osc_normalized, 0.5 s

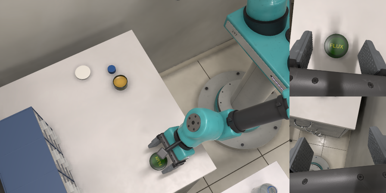R 472 -253 274, 69 6 -72, 27 -95 18, 94. L 745 164 82, 65 -4 -76, -6 -100 -1, 78. Camera 894 326 1047, -20 -34 -92, -86 51 -1

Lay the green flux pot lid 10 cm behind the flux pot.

[0.000, 0.000, 0.000, 0.000, 0.000, 0.000, -1.00, 0.053, -0.038, -0.329, 0.000, 0.000, 0.000, -0.66]
